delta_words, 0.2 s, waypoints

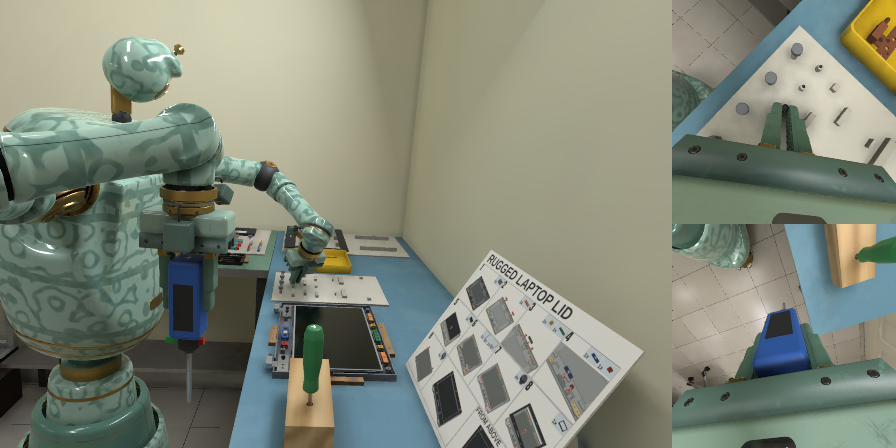R -180 241 570, 0 100 0, 100 0 -4, 42. L -90 463 1306, -30 84 46, 83 -1 56, 8. Base. Camera 488, 2 21 98, 100 -7 0

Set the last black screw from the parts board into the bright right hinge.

R up 1 tipaway 0 close 10 L left 1 down 2 tipaway 0 open 9 B500499500
